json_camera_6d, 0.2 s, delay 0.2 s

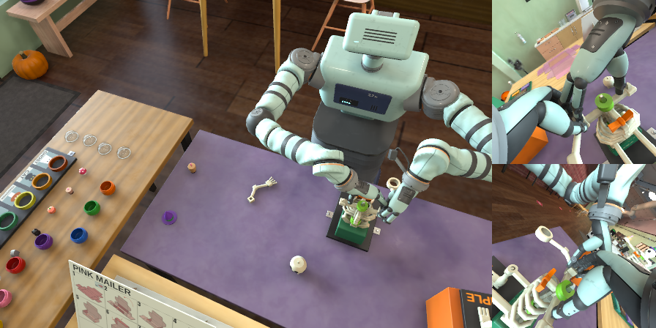R 341 114 963, 23 61 75, 89 17 -42, 74, tips 11 -4 104, 17 82 105, 4 83 105. L 383 131 952, -15 43 89, 40 -79 46, 14, tips 13 -25 106, 19 -52 104, 3 -52 105. Base. Camera 1098, -7 -56 -82
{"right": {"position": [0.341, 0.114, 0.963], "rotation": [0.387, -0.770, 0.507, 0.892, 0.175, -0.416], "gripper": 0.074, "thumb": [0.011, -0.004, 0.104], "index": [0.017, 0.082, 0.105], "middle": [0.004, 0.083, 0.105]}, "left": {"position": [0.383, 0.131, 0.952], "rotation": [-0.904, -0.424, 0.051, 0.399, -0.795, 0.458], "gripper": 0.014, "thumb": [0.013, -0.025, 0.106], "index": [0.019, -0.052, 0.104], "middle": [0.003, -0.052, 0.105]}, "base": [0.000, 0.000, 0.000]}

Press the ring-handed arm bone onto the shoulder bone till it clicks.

{"right": {"position": [0.343, 0.123, 0.974], "rotation": [0.386, -0.773, 0.504, 0.892, 0.173, -0.418], "gripper": 0.072, "thumb": [0.015, -0.003, 0.104], "index": [0.018, 0.082, 0.106], "middle": [0.003, 0.081, 0.106]}, "left": {"position": [0.383, 0.133, 0.952], "rotation": [-0.904, -0.424, 0.051, 0.399, -0.796, 0.456], "gripper": 0.000, "thumb": [0.015, -0.050, 0.097], "index": [0.018, -0.038, 0.099], "middle": [0.003, -0.044, 0.102]}, "base": [0.000, 0.000, 0.000]}
